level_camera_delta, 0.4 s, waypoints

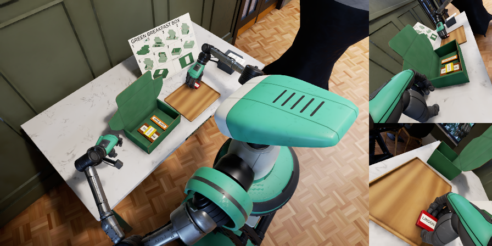R 101 1064 948, -1 100 -2, -66 -2 -75, 38, tips 15 19 124, 21 72 125, 4 72 125, -13 73 121, -27 84 111. L -265 923 439, 4 99 17, -23 17 -96, 30, tips 15 -25 124, 21 -70 125, 4 -69 125, -13 -70 121, -28 -72 109. Base. Camera 1864, 3 85 53, 100 -3 0

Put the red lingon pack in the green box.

R500500500500500500484t500504499i500497499m500498499r500493500l499506498 L500500500500500500499t500500500i500500500m500500500 B500500500
